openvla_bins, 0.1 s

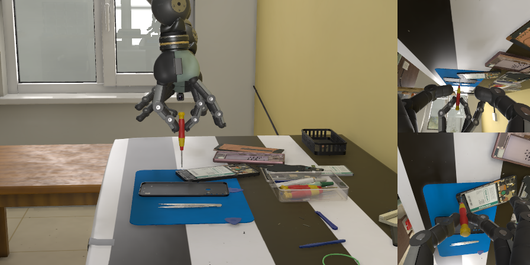R -35 -18 1177, 9 99 13, 99 -10 11, 5, tips 0 -13 144, 23 78 145, 0 11 146, -23 78 145. L -34 -38 1350, 3 85 -53, 100 -1 5, 29, tips 0 24 129, 23 -102 129, 0 -23 131, -23 -103 129. Base. Camera 1051, 0 -97 -22

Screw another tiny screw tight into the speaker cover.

128 130 128 128 128 128 0 128 128 128 128 128 128 128 128 128 128 128 128 128 128 128 128 128 128 59 128 128 128 128 128 128 128 128 128 128 128 128 128 128 128
